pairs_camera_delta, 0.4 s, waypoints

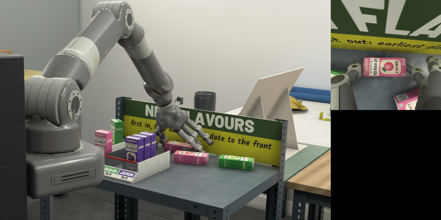R 56 129 2044, 29 78 56, 84 7 -53, 109, tips 0 -70 176, 30 110 168, 0 63 178, -30 111 168. Base. Camera 560, 3 -98 -20

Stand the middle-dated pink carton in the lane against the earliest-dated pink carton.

position x=+1 y=-21 z=-25 rotation rx=-1.9 ry=-5.8 rz=-0.9 grip=-15 thumb thumb_x=+0 thumb_y=+13 thumb_z=+1 index index_x=+0 index_y=-13 index_z=+7 middle middle_x=+0 middle_y=-18 middle_z=+0 ring ring_x=+0 ring_y=-10 ring_z=+6 | base forward=+0 left=+0 turn_left=+0.0
